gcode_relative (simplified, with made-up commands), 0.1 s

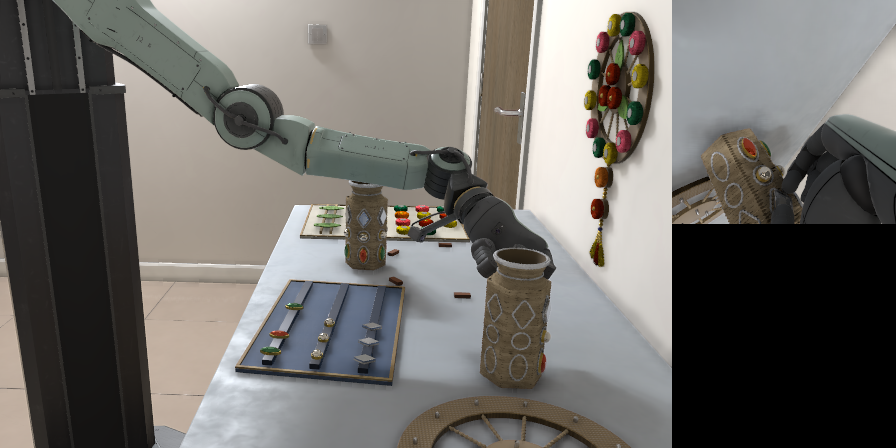R 723 425 104, 75 -64 -13, 49 68 -55, 5, tips 22 39 128, 24 74 131, 8 52 88, -13 49 79. Camera 1261 -188 431, -82 50 -29, 52 85 1

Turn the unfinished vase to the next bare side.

G91 G1 X-4.4 Y2.6 Z1.6 A0.6 B0.3 C-0.5 S6.5
